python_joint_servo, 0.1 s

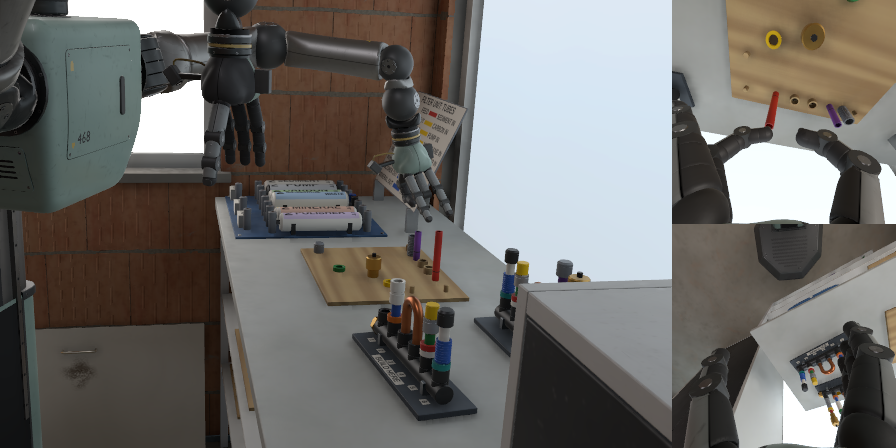R joints 141 25 -103 127 -68 43 104, 361 -66 361, 0 0 -100, 0 100 0, 126, tips 0 -75 145, 23 74 147, 0 74 147, -23 74 147. L joints 108 67 -112 82 -75 -1 46, 575 543 169, 20 10 -97, -53 85 -3, 24, tips 0 22 129, 23 -101 131, 0 -19 131, -23 -103 129. Torso joints 801. Base. Camera 711 -1074 573, -18 95 -27, 98 20 4
right.servo_j([2.468, 0.439, -1.798, 2.209, -1.190, 0.743, 1.823])
right.gripper.move(0.126)
right.move_thumb(0.000, -0.075, 0.145)
right.move_index(0.023, 0.074, 0.147)
right.move_middle(0.000, 0.074, 0.147)
right.move_ring(-0.023, 0.074, 0.147)
left.servo_j([1.879, 1.170, -1.961, 1.423, -1.304, -0.013, 0.805])
left.gripper.move(0.024)
left.move_thumb(0.000, 0.022, 0.129)
left.move_index(0.023, -0.101, 0.131)
left.move_middle(0.000, -0.019, 0.131)
left.move_ring(-0.023, -0.103, 0.129)
torso.move(0.801)
base.move(0.000, 0.000, 0.000)

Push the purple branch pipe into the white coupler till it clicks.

left.servo_j([1.862, 1.166, -1.953, 1.349, -1.311, -0.034, 0.892])
left.move_index(0.023, -0.104, 0.128)
left.move_middle(0.000, -0.020, 0.131)
left.move_ring(-0.023, -0.102, 0.129)
